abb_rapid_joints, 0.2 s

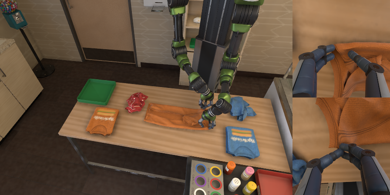R joints -55 8 84 38 -72 114, 295 202 70, -1 3 -100, 43 -90 -3, 0, tips 0 -3 140, 12 5 143, -12 6 144. L joints 21 -9 95 39 -82 94, 409 281 27, -1 2 -100, 49 -87 -2, 30, tips 0 24 146, 12 -23 147, -12 -23 147. Torso joints 745. Base. Camera 1246 515 1190, -50 -47 -73, -64 77 -6
T_ROB_R: MoveAbsJ [-54.9,7.6,83.9,37.6,-71.9,113.9], vmax, fine, tool0;
T_ROB_R: g_MoveTo 0.0;
T_ROB_R: Set_thumb [0.0,-3.1,140.5];
T_ROB_R: Set_index [11.5,4.6,143.5];
T_ROB_R: Set_middle [-11.5,6.1,143.9];
T_ROB_L: MoveAbsJ [21.5,-8.9,95.4,38.6,-82.5,93.9], vmax, fine, tool0;
T_ROB_L: g_MoveTo 29.9;
T_ROB_L: Set_thumb [0.0,24.1,145.6];
T_ROB_L: Set_index [11.5,-22.9,147.1];
T_ROB_L: Set_middle [-11.5,-22.9,147.2];
Set_torso [745.0];
Set_base [0.0,0.0,0.0];

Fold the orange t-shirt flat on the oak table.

T_ROB_R: Set_thumb [0.0,15.7,129.1];
T_ROB_R: Set_index [11.5,-11.4,135.1];
T_ROB_R: Set_middle [-11.5,-11.0,134.5];
T_ROB_L: MoveAbsJ [21.5,-8.6,93.7,38.7,-81.3,92.9], vmax, fine, tool0;
T_ROB_L: g_MoveTo 29.8;
T_ROB_L: Set_thumb [0.0,24.2,145.6];
T_ROB_L: Set_index [11.5,-23.0,147.0];
T_ROB_L: Set_middle [-11.5,-23.1,147.1];
Set_base [0.0,0.1,0.0];
